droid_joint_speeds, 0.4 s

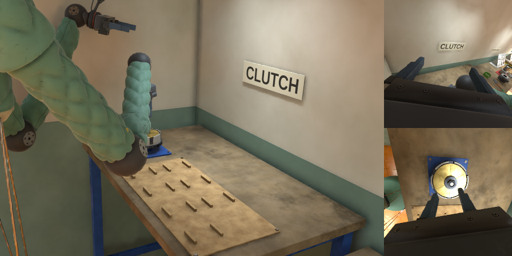R joints 37 -6 -50 86 22 -104 138, 719 252 974, 13 9 -99, 98 12 14, 47. L joints 19 11 24 125 66 -85 151, 720 350 1298, 74 -65 -18, -66 -75 2, 110. Torso joints 885. Camera -54 -1024 1416, 59 74 -31, 79 -61 4

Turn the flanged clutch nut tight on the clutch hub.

[-0.23, 0.23, -0.03, 0.56, -0.23, 0.36, 0.06, 0.57, 0.00, 0.00, 0.00, -0.01, 0.00, 0.00, -0.01, 0.00, 0.000]
